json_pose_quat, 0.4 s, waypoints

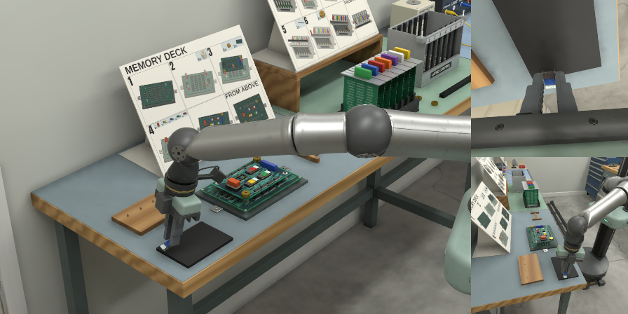R 688 324 44, 17 7 -98, -83 54 -11, 14. Base. Camera -7 1537 1004, 36 -80 -48, -92 -40 -2
{"arm": {"position": [0.688, 0.324, 0.044], "rotation": [0.095, -0.478, 0.873, -0.009], "gripper": 0.014}, "base": [0.000, 0.000, 0.000]}

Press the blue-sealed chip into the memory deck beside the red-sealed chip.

{"arm": {"position": [0.652, 0.263, 0.043], "rotation": [0.176, -0.636, 0.735, 0.155], "gripper": 0.000}}
